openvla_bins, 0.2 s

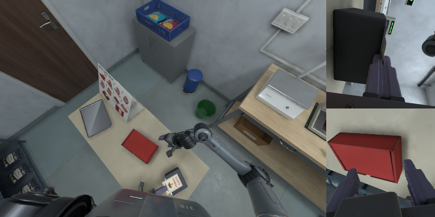R 13 213 699, -51 29 81, 75 62 25, 70. L 13 515 701, 90 -41 16, 0 -36 -93, 0. Base. Head 9 69. Camera 916, 0 -36 -93

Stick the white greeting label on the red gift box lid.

128 128 128 128 128 128 190 128 128 128 128 128 128 0 128 128 128 128 128
